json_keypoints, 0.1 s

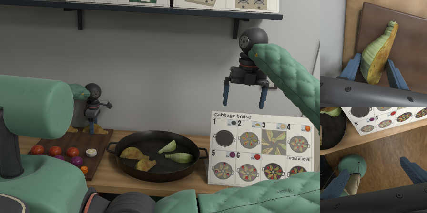R 529 -546 380, 0 0 -100, 0 -100 0, 110. L 931 110 30, 0 0 -100, -100 -4 0, 53. Camera -409 -330 705, 93 6 -36, 9 -99 5
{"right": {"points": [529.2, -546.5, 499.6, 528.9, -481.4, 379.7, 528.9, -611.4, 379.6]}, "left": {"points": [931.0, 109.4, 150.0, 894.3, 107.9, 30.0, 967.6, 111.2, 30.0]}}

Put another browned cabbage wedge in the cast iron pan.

{"right": {"points": [529.3, -546.5, 499.7, 529.0, -481.3, 379.8, 529.0, -611.3, 379.6]}, "left": {"points": [930.9, 109.5, 148.4, 898.0, 108.1, 28.5, 963.6, 111.1, 28.4]}}
